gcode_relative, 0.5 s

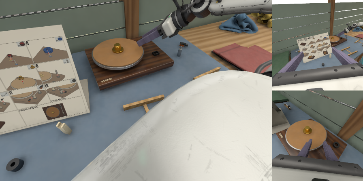R 496 -469 126, 73 27 -63, 34 -94 0, 50. L 328 280 348, 65 -68 -35, -71 -70 3, 128. Base. Head -45 50. Camera 125 -54 421, 45 -45 -77, -71 -71 0

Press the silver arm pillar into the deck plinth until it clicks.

T1 G91 G1 X-64.2 Y-95.1 Z-9.4 A0.6 B-2.0 C-11.0 S50.4
